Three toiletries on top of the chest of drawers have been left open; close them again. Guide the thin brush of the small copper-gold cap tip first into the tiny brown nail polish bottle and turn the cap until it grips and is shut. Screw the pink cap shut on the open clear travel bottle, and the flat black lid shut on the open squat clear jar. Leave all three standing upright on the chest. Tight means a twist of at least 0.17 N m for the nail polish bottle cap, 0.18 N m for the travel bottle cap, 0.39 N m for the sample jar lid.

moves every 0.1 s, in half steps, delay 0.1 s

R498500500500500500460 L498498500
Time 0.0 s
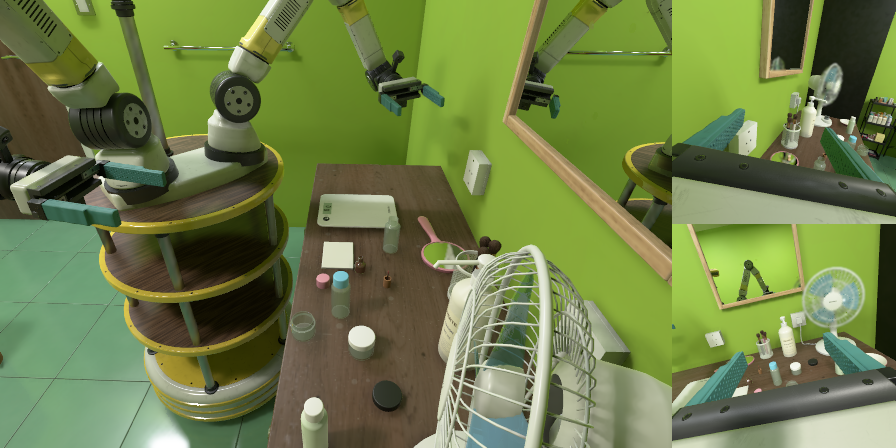C535 R429572366599508487487498401110e359485407 L555574484530507405405511471110e488497532

R506504503500500502460
R521510507499498504460
R546520514497496508500
R573534519496494517460
R590544523497492523470
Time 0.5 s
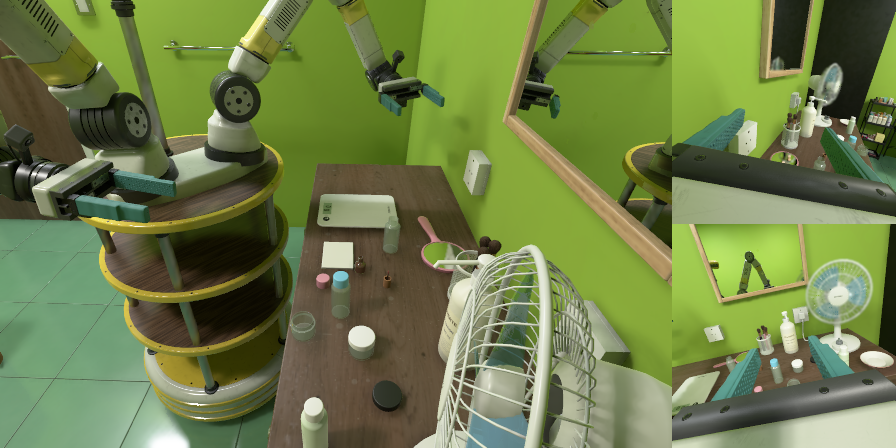C535 R437576368598513489489496401060e361485406 L555574484530507405405511471110e488497532

R596548526495490527500
R596550526494488531500
R594550526492486535500
R594550526493484537500
R594550526495482537500
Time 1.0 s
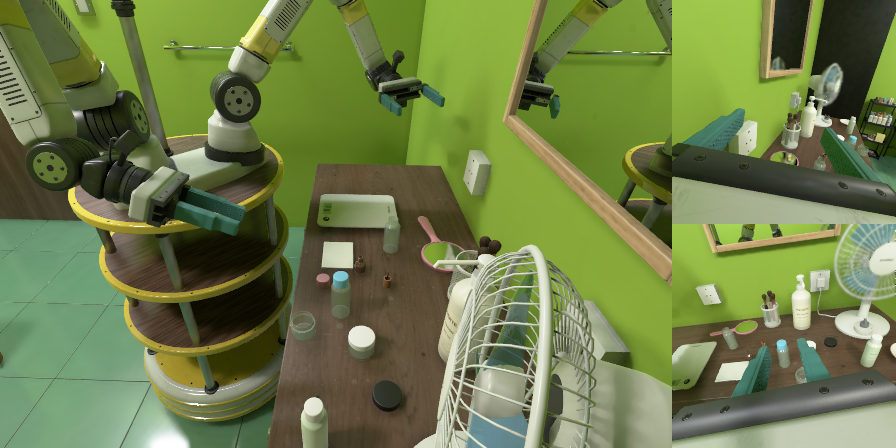C535 R464590375592540499504489401040e372485405 L555574484530507405405511471110e488497531

R594550526495482537500
R592548527495480537500
R590546527494480535500
R590546525494480535500
R592546525496480533500
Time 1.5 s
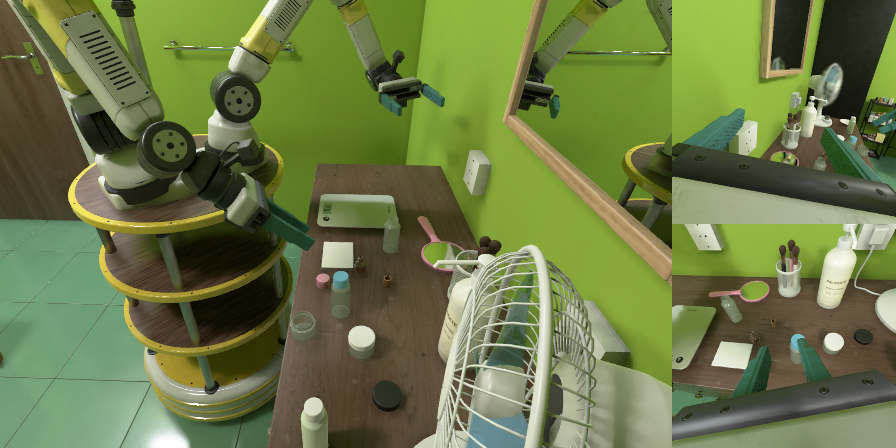C535 R491604383571569513527490404040e389489400 L555574484530507405405511471110e488497532

R592548525496482531500
R588552527498482529500
R584554528499484524500
R574562527499488520500 L496498501
R564570526498490514500
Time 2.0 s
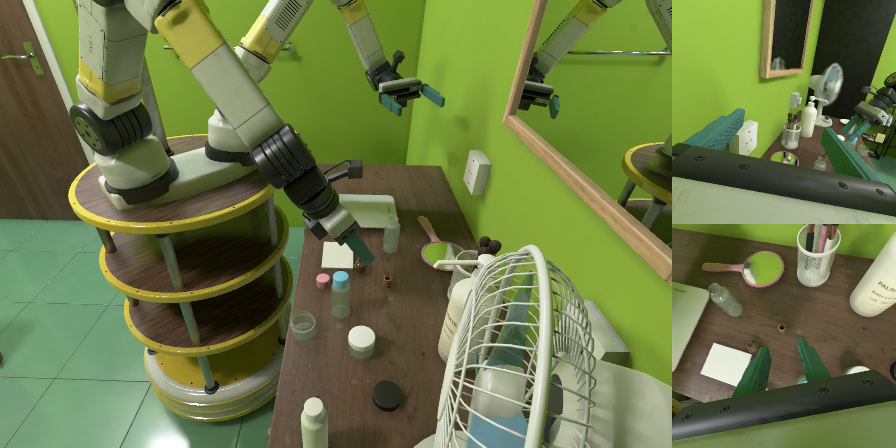C535 R516619389547586522545498411040e423500405 L556574484530507405405511471110e487497531

R547562520499494508500
R526546513
R511524507
R502506504
hold
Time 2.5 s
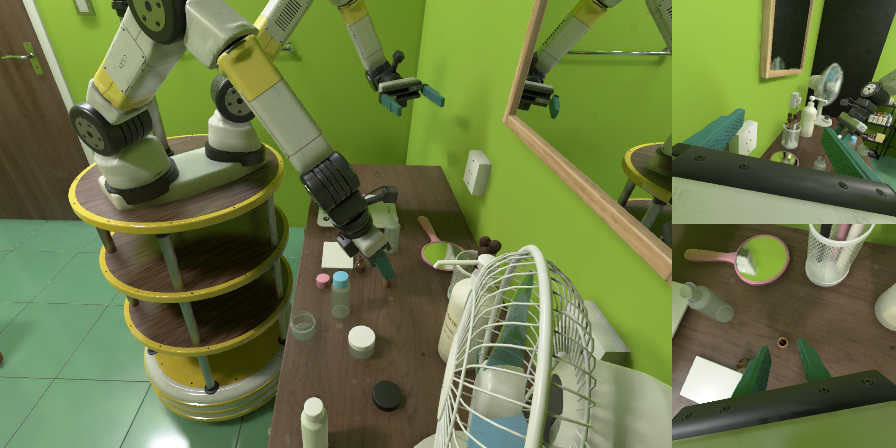C535 R526632393541588523549500413040e440512407 L555574484530507405405511471110e487497532

R496498501
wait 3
R496496499
hold
R496498501
hold
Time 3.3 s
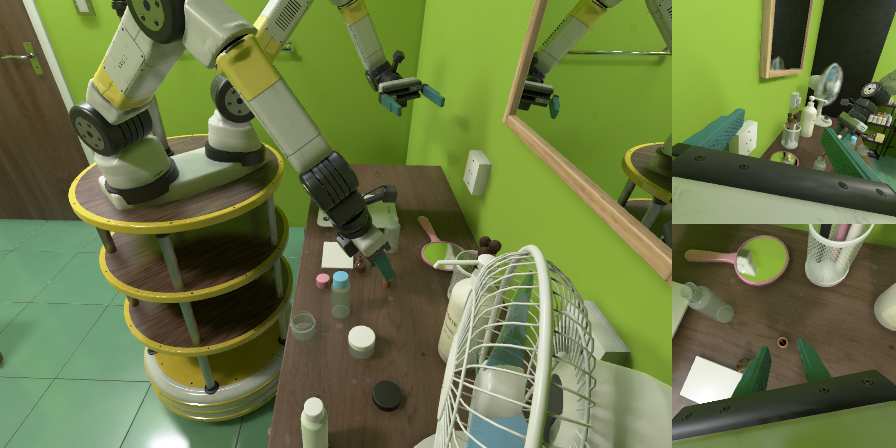C535 R526632393541588522549500413040e439512407 L555574484530507405405511471110e487497532

hold
R502510504
R509524509
R514534512
R516536512
R511532511
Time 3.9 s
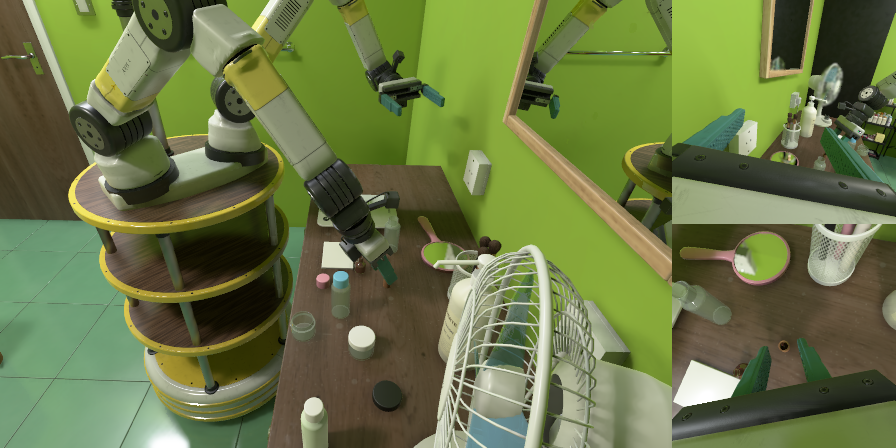C535 R528637395541588523548500413040e442515407 L555574484530507405405511471110e487497532

R509522507500500500470
R504512503
hold
hold
hold
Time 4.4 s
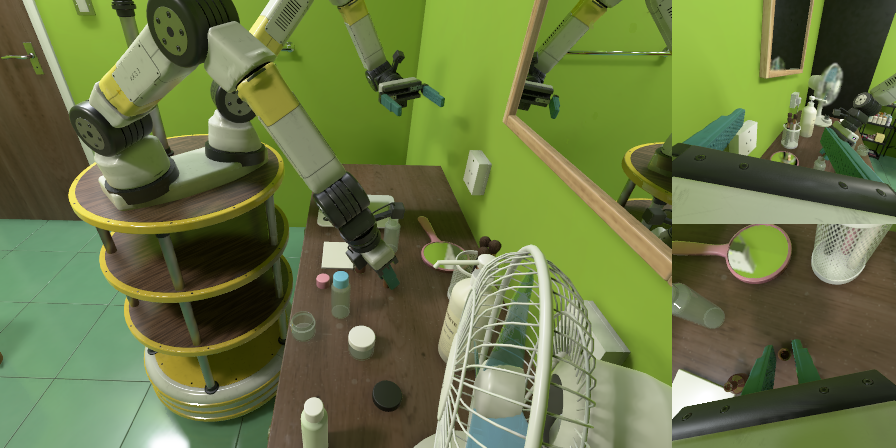C535 R530643397541589523549500413016e445519406 L555574484530507405405511471110e487497532

hold
R498496500500500500494 L496498499500500500460
R498482500 L489500491500502502460
R496464502502500498500 L479504478501506504460
R491438505510508497500 L465508460501512510500
R483418508520520497500 L453512445502516514500
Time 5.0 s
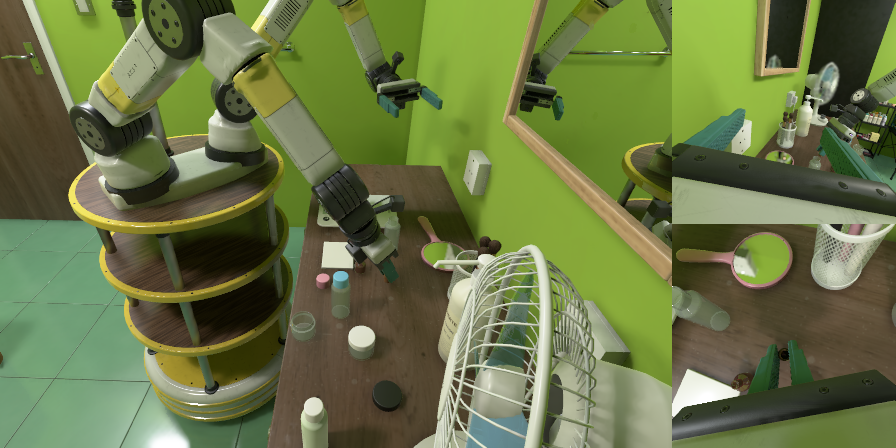C535 R530637397542588523548501412015e444517407 L553575481527508404404508474098e487497531

R478422515536532495500 L446514438502518516460
R474436519552542493500 L444514437502520518464
R474446517560546494500 L443514435504520518500
R472452520562544498500 L443516435506518515500
R472458520565540502500 L444516437504518516500
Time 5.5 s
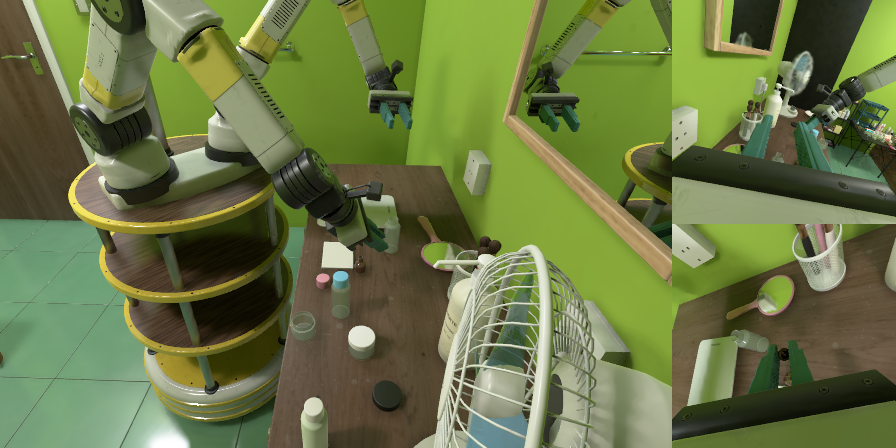C535 R524619401556572540515539409015e430507400 L538579463508513401401493491034e488495525

R470460520565536504500 L444514439504518518500
R470462520567532504500 L444514437506518517500
R468462518569528505500 L444516437508518517500
R468462518570524509500 L444516437508518517500
R468462518570520511500 L444514439508518517500
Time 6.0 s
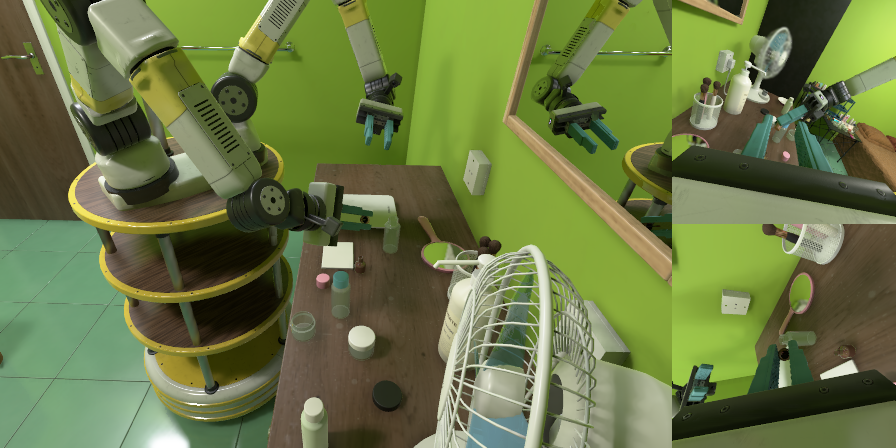C535 R516608407569544557486586451015e419509389 L523584445488518402403476508034e489494519

R464462521572516513500 L444514439508518515500
R462460519572512515500 L444514439508518515500
R458456519570506515500 L446514440508516517500
R456458522566502514500 L451514446508514515500
R464464519550500510500 L462510458507512509500
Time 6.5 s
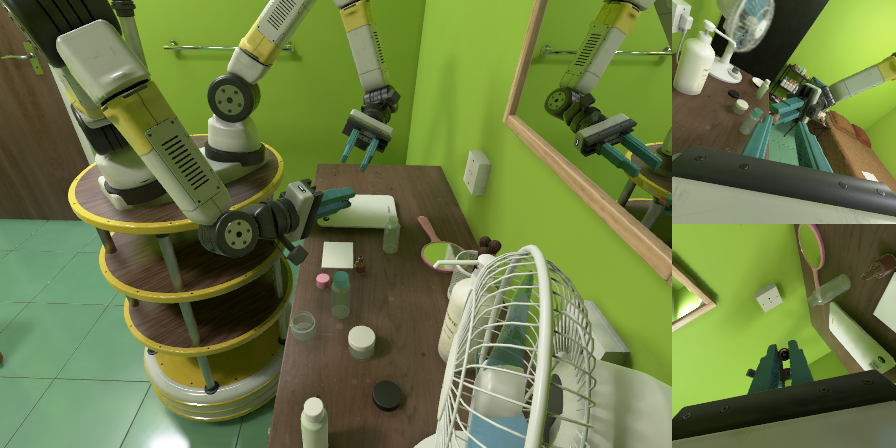C535 R506597412573511567470594518015e413514381 L509589428469522408411460521034e492495510

R473474513531500506500 L475506475505508505500
R485486506514498502500 L487500490
hold
hold
hold
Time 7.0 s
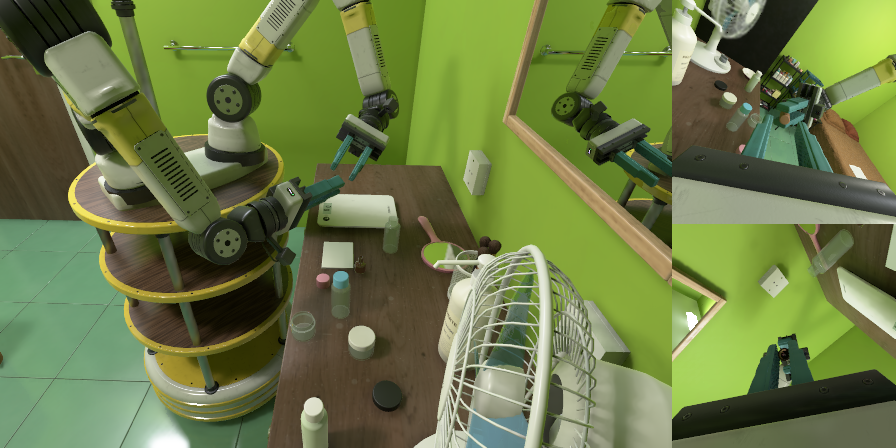C535 R502593414573500569466587536015e410516378 L504590423463523410413456524034e493496506

hold
hold
R498500502 L496498502
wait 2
R498498502
hold
L498498498
L495500491
L490504483
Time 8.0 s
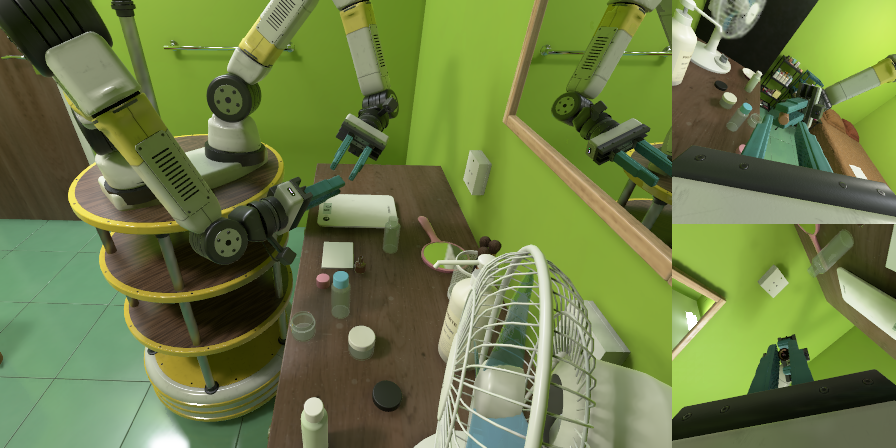C535 R502593414573500569466587536015e411516378 L504590423463523410413456524034e493496506

L487506477
L487506473
L487504475
L492504481502498500473
L495502491
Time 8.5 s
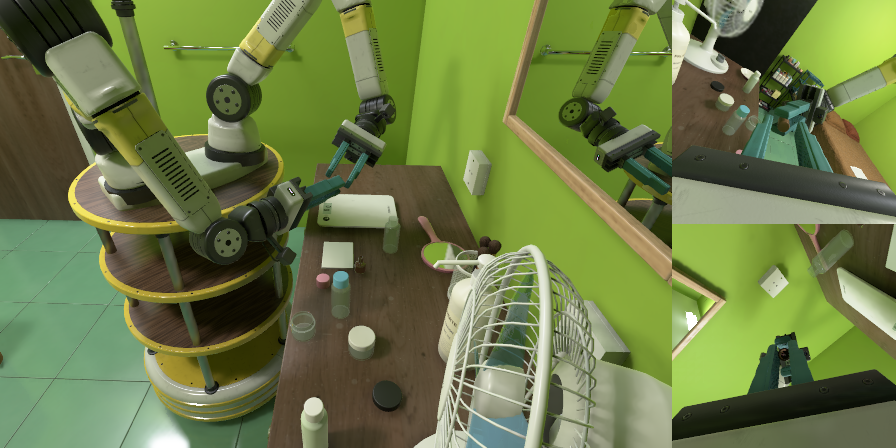C535 R502593414573500569466587536015e411516378 L502591417463523410413456524034e495497504

L496498499500500500500
hold
hold
hold
R498500500500502500530
hold
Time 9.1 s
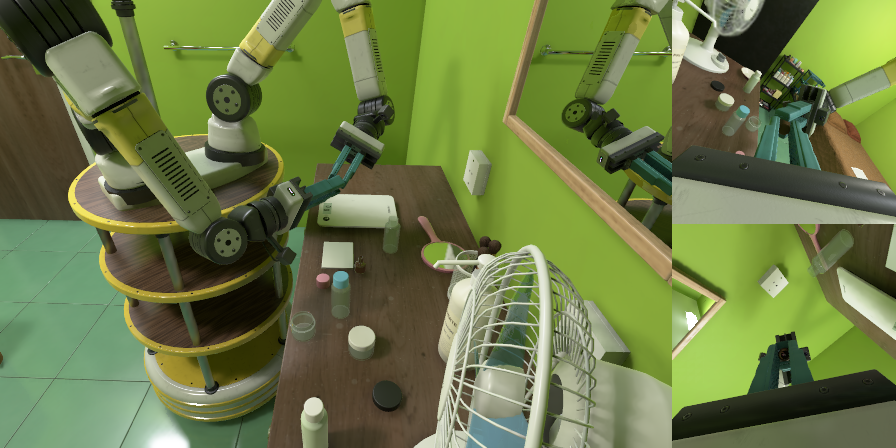C535 R502593414573500569466587536015e411516378 L501592415464524410413456523016e494497503

hold
hold
hold
hold
R496498499 L498498502
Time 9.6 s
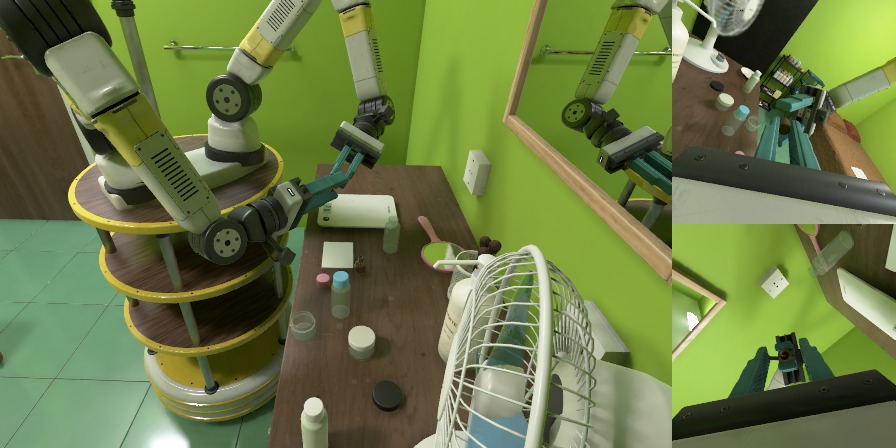C535 R502593414573500568466587537045e411516378 L501592415464524410413456523016e494497503

R492502487 L504496514
R487508473496500499500 L511496525502500500500
R482518466476504487500 L520510518515500494500
R479528464454510472500e489502493 L527528503531500488500
R481532474439512463500 L521534487540500483500
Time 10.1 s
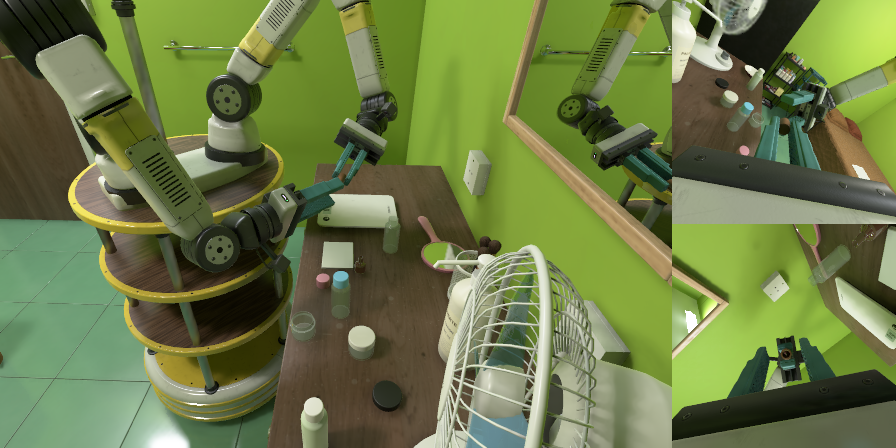C535 R500595409574502567470591530045e409516376 L504592419464529411413456521016e493496504

R486534484431510462500 L516534482546500480500
R489532491427508463500 L512530482548500480500
R489530495425508465500 L510526485548500480500
R492530497423506467500 L510526487550500480500
R494530497420504470500 L509526489550500480500
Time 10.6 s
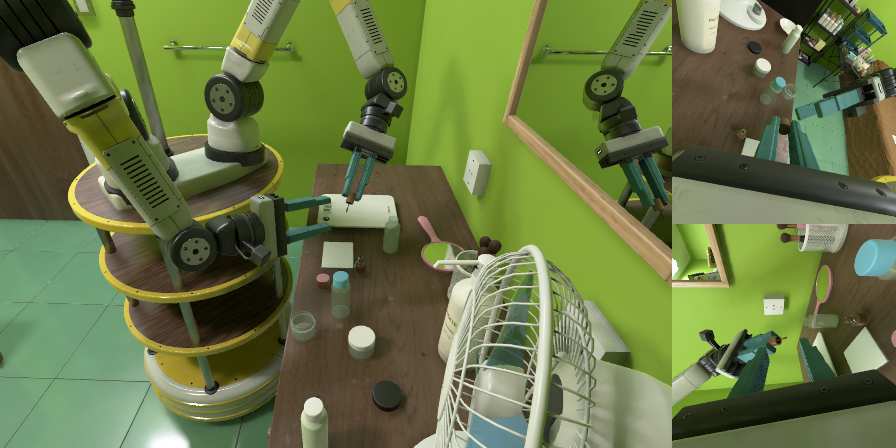C535 R496604404583514554505595468045e405514376 L509602415472568432406466505016e482488495

R496530497418500472500 L511526489548498480500
R498532498418498476500 L511524489548498480500
R500534500419496478500 L509526489548500480500
R504536501421494480500e532500514 L509530491548500480500
R512546502430494485500 L511534493546500480500
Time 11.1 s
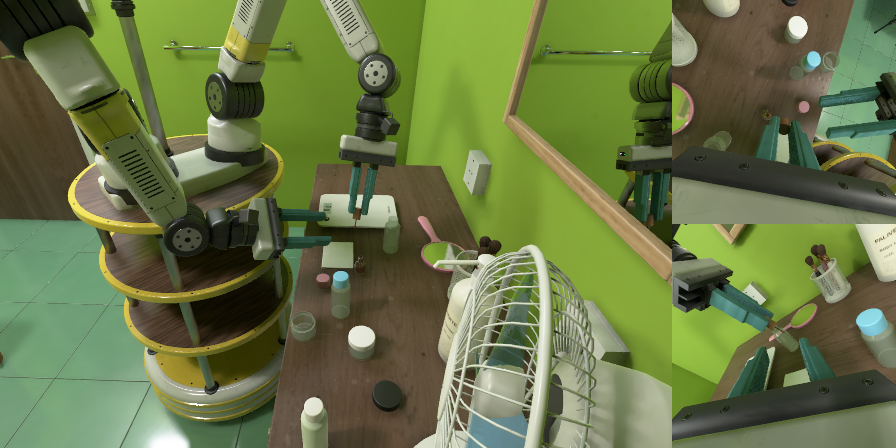C535 R496614403589528537524541412045e406512379 L512609411488595471401485494016e473487479

R519552506442494491500 L509538493542500483500
R517546506467496496500 L505538495529498488500
R515532506 L500532500
R509516505 L497518504
L499506504
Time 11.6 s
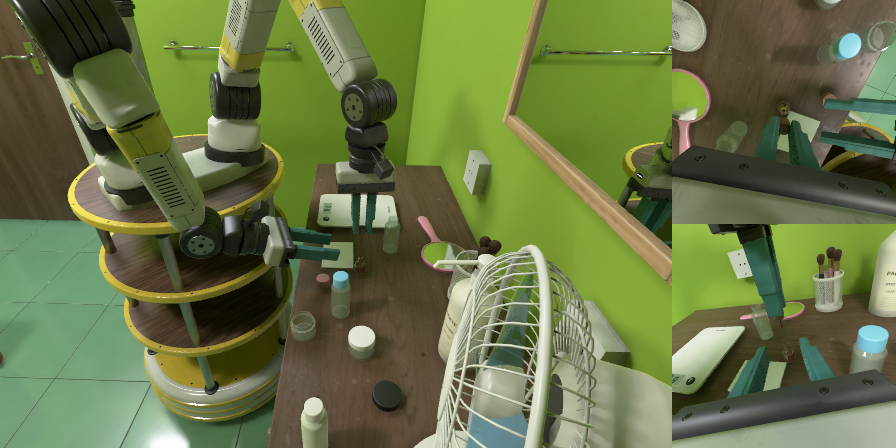C535 R500626404590534528530500405045e417517380 L515619408500600500400500491016e469493458

L498500502
hold
hold
L498504502
L500508502
L500516500
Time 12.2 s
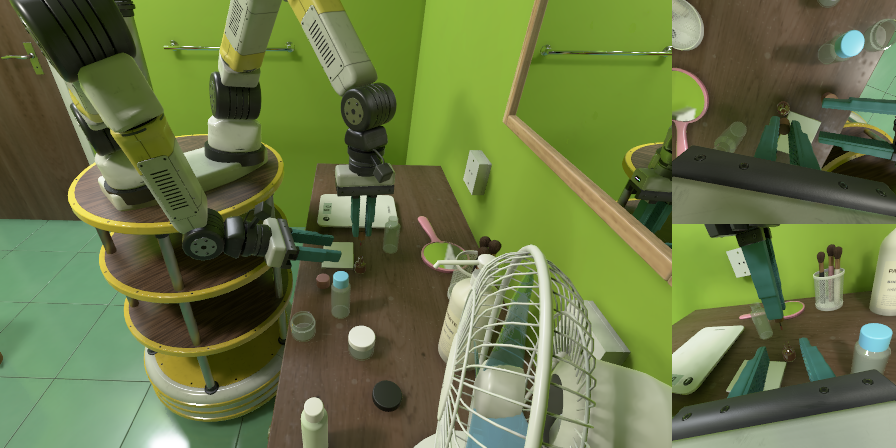C535 R501627404590534528530500404045e417518380 L514620409500600500400500491016e469493458

L500524500
L500528502
L500528502
L498528502e517516488
L498528502e517518488
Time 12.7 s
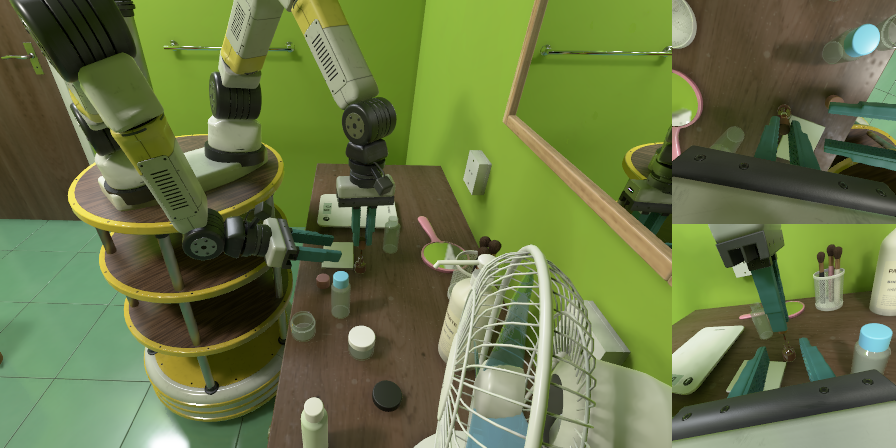C535 R501627404590534528530500404045e417518380 L515627408500600500400500491016e471497454

L500526502e514518486
L498526500
L498522500
L498516502500508500500
L498508502500544500500
